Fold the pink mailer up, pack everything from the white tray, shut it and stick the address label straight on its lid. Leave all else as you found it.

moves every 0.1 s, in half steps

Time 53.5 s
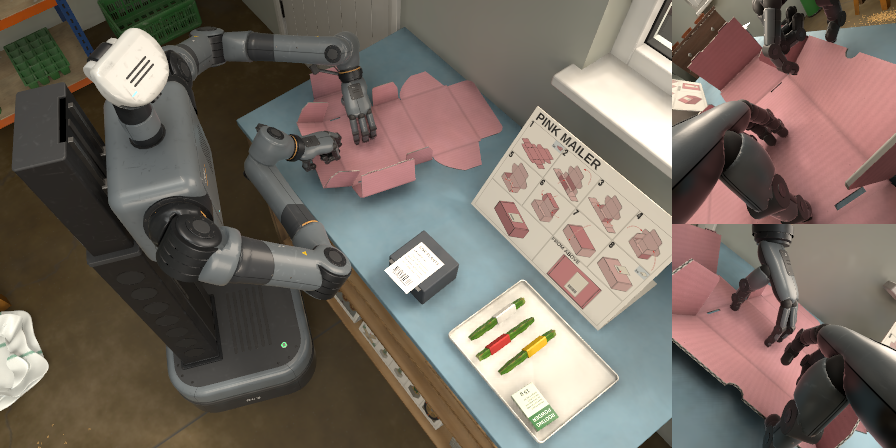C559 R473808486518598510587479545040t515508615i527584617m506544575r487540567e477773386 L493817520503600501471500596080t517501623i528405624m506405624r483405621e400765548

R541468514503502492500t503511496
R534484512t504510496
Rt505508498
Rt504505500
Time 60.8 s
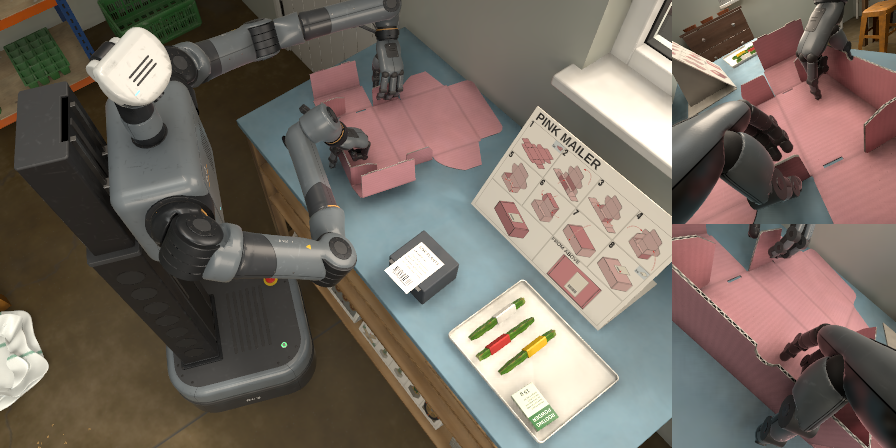C559 R488815490486599493588516545053t517500624i528595625m506544574r487540566e479769391 L510806543477596487466505594029t517476623i526430624m506430625r485430621e436754540

Rt500509500i499487501m500500497r500500497
Rt500505500i499488501m500500497r500500497
Rt500502500i499490501m500500497r500500497
Rt500499500m500500497r500500497 L503502500
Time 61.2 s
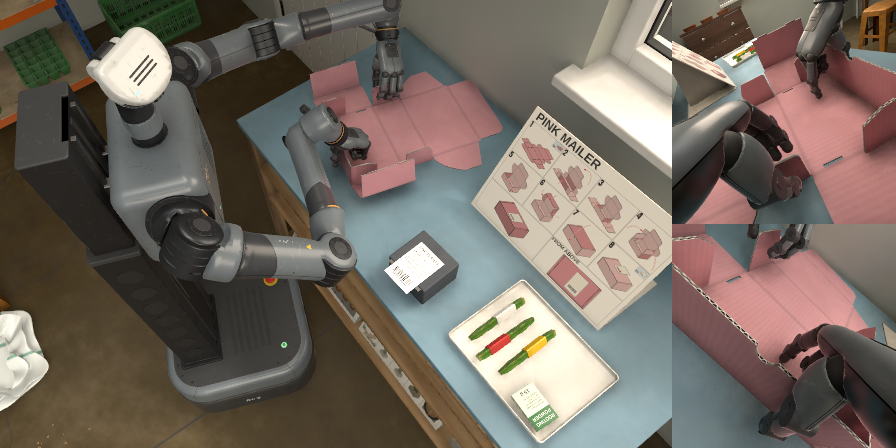C559 R488815490486599494588515545045t517507625i528592625m506544570r487540562e479769391 L510806543477596487466505594029t517476623i526430624m506430625r485430621e436754540

Rt500498499i500494500m500500497r500500497
Rt500497499i500495500r500501499
Rt500497499i500496500m500501500
Rt500497500m500500502r500501502
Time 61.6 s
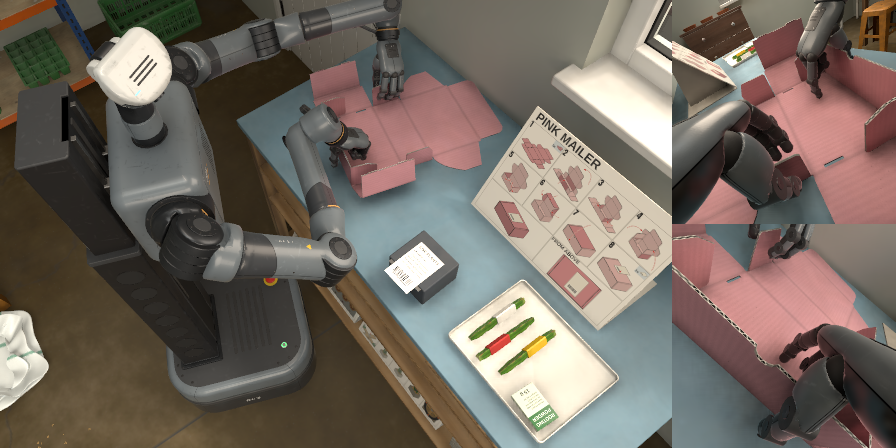C559 R488815490486599493588516545048t517503624i528592625m506544567r487541560e479769391 L510806543477596487466505594029t517476623i526430624m506430625r485430621e436754539

Ri500497500m500500503r500500503
Ri500497501m500499503 Lt500501501m500501500
Rm500500503r500499503 Lt500496500i500504500m500506499r500505500
Lt500496500
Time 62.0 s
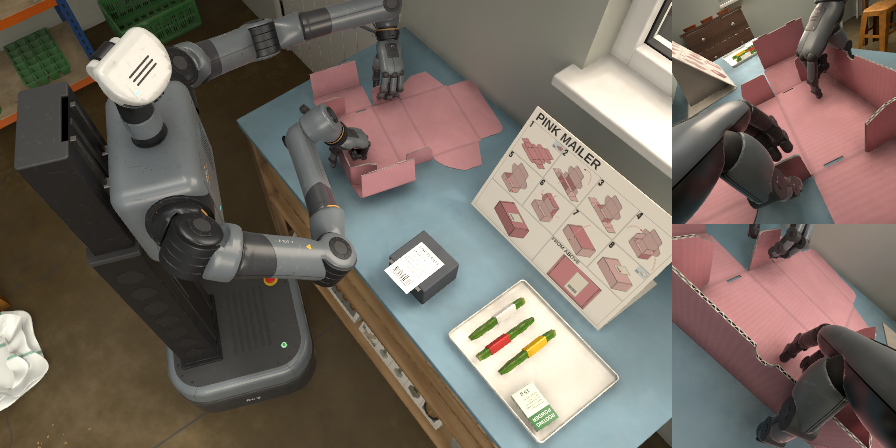C559 R488815490486599493588516545051t517501624i528593625m506544571r487541563e479769391 L510806543477596487466505594028t517476624i526431624m506432625r485431621e436754539

Rt499500500m500500502 Lt500495500i500504500m500505500r500505500
Rr500500501 Lt500496500i500504500m500504500r500505500
Ri500497500 Lt500497500i500504500m500504500r500505500
Lt500496500i500504500m500505500r500505500
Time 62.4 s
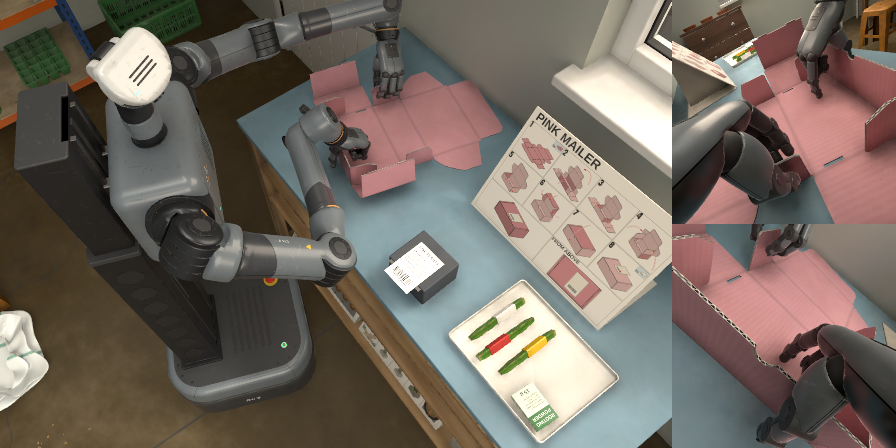C559 R488815490486599493588516545051t517501624i528593625m506544573r487540564e479769391 L510806543477596487466505594017t517471623i525436625m506438624r486437621e436754539

Rr500500501 Lt500496500i500504500m500504500r500505500
Lt500496500i500504500m500504500r500505500
Rm500500501 Lt500496500i500504500m500505500r500505500
Lt500496500i500505500m500505500r500505500
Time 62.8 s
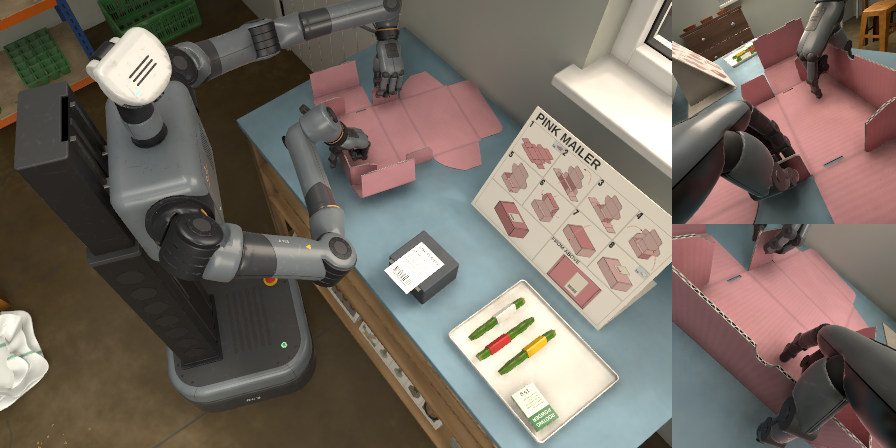C559 R488815490486599493588516545051t517501624i528593624m506544573r487540565e479769391 L510806543477596487466505594007t517466623i525441625m506443624r487443621e436754539

Lt500496500i500505500m500505500r500505500
Lt500496500i500505500m500504500
Lt500499500m500501500r500503500
Lt501495498i500502499m500501499r500501499
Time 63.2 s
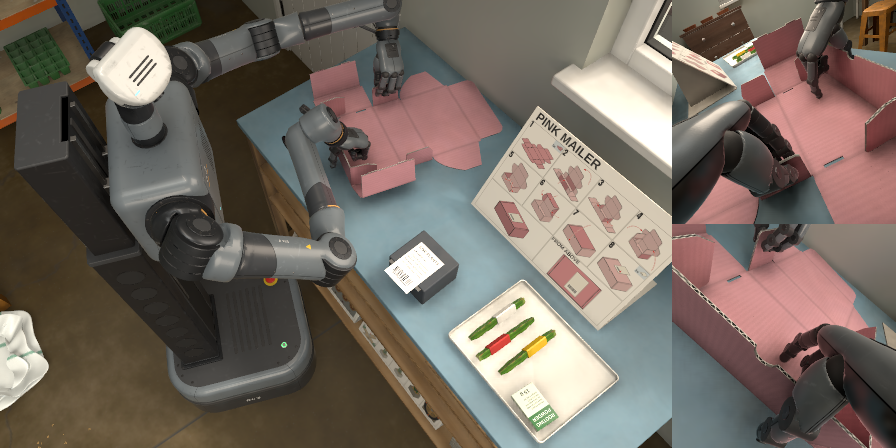C559 R488815490486599493588516545051t517501624i528593624m506544574r487540565e479769391 L510806543477596487466505594001t517464624i524446625m506447625r487447621e436754539

Lt501490496i500503498m500502498r500502499
Lt502486495i500505497m500503498r500503499
L496500498503500492500t501488496r500502499
L487496495508500479500m500504498r500503499
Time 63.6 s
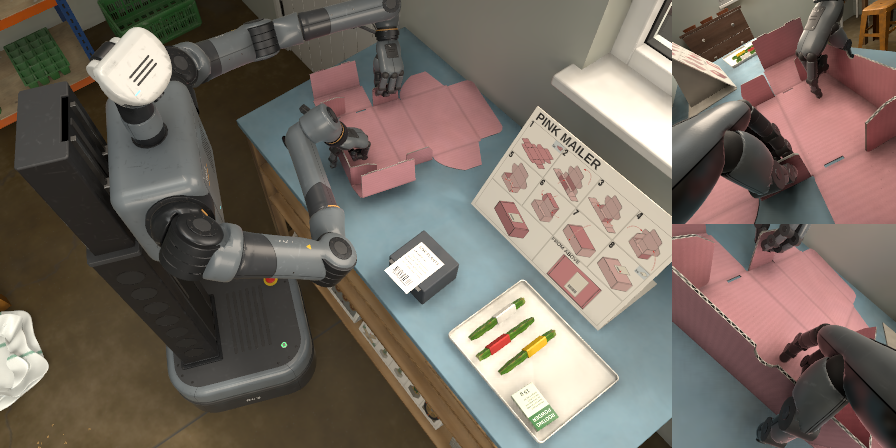C559 R488815490486599493588516545051t517501624i528593624m506544574r487540565e479769391 L510806543478597487466505594000t517462623i524447624m506447624r487447621e433755541

L479494495508498471500
L478494494511498468500
L479496492511500468500
L479498492511500468500
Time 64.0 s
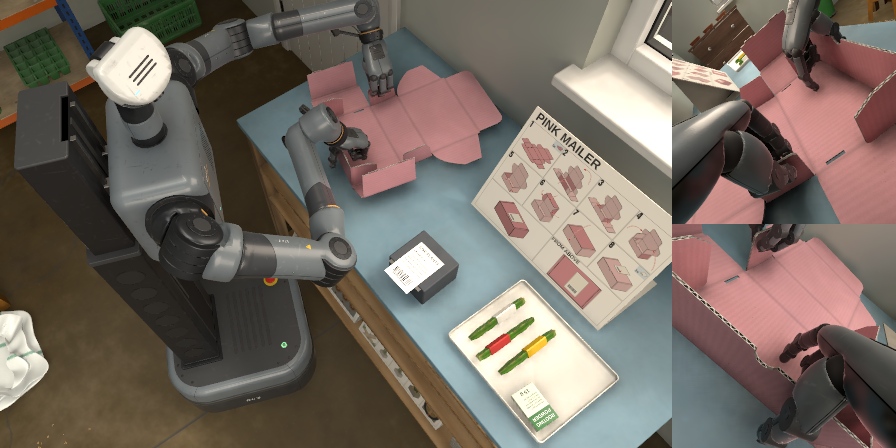C559 R488815490486599494588516546051t516500623i528592624m506544574r487540565e479769391 L506806541503600496467505594000t516462623i524447623m506447624r487448621e415760548

L478498491509500466500
L478500491509500466500
L478502491511500468500
L479504492511500468500e426504504
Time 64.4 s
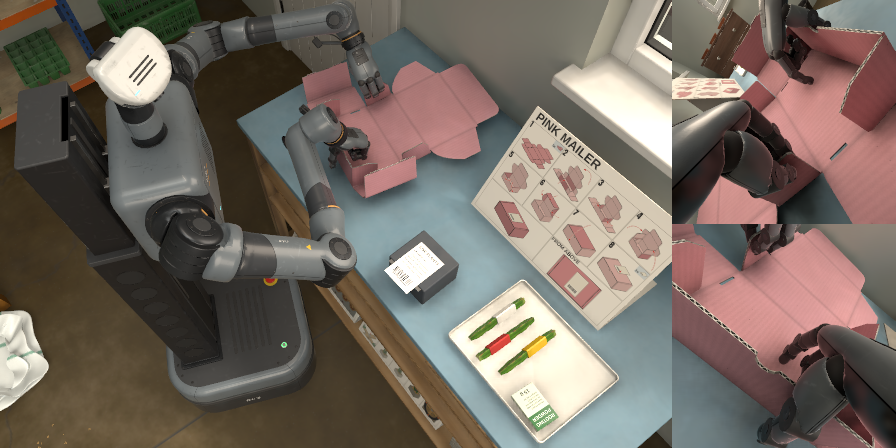C559 R487815490485599494587516546050t516500623i527590625m506544574r487540565e479769391 L502805540527596505468505595000t516463623i524447623m506448624r487448621e398763550

L478508491511500468500
L478510491511500468500t503488497r500502499
L478512491509502469500
L479516492509502469500
